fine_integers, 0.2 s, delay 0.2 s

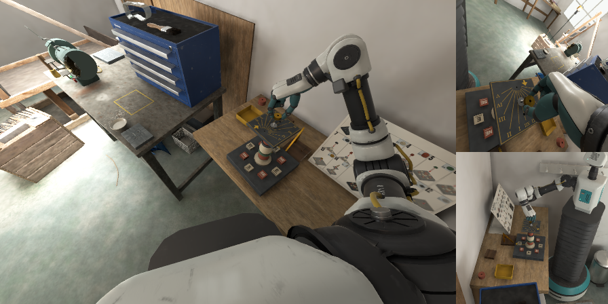R 416 -287 309, 0 2 -100, 37 93 1, 12, tips 16 28 124, 16 64 125, 6 45 63, -10 43 56, -22 42 51. Base. Camera 62 -22 679, 55 -14 -82, -25 -97 0
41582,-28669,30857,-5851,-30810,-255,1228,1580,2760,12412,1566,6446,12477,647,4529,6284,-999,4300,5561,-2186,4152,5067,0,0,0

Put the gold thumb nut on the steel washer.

41162,-27986,29936,-5630,-30815,-125,0,1707,4069,12091,1735,5222,12110,648,4532,6276,-1012,4327,5548,-2146,4152,5060,3,1,-1
